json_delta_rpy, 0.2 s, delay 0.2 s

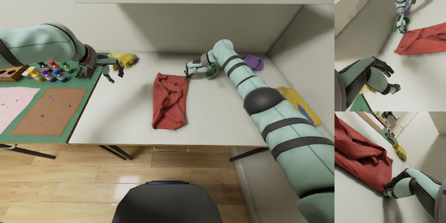R 722 -116 794, 0 15 -99, 40 91 13, 0, tips 13 34 105, 19 42 106, 4 37 104. L 590 215 903, 0 0 -100, -83 56 0, 31, tips 12 -18 105, 18 -61 105, 4 -61 105. Base. Head 0 41. Camera 220 1 1223, 53 0 -85, 0 -100 0

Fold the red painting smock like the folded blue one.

{"right": {"position": {"x": -0.4, "y": 1.6, "z": 6.9}}, "left": {"position": {"x": 0.3, "y": -0.1, "z": -0.2}}}
